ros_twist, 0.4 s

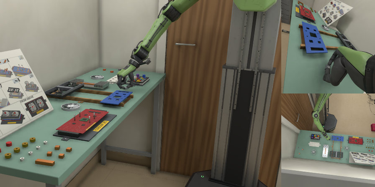R 175 -603 14, 3 1 -100, 83 -55 2, 5, tips 18 32 107, 18 60 108, 7 43 67, -10 41 59. Base. Camera 1563 153 454, -87 -41 -28, -44 90 3

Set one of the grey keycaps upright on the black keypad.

twist: {linear: {x: 0.001, y: -0.002, z: 0.130}, angular: {x: 0.33, y: -0.02, z: 0.42}}
gripper: {position: 0.000}
thumb: {thumb_x: 0.000, thumb_y: 0.000, thumb_z: 0.000}
index: {index_x: 0.000, index_y: 0.000, index_z: 0.000}
middle: {middle_x: 0.000, middle_y: 0.003, middle_z: -0.006}
ring: {ring_x: 0.000, ring_y: 0.003, ring_z: -0.002}
cmd_vel: {linear: {x: 0.000, y: 0.000}, angular: {z: 0.000}}
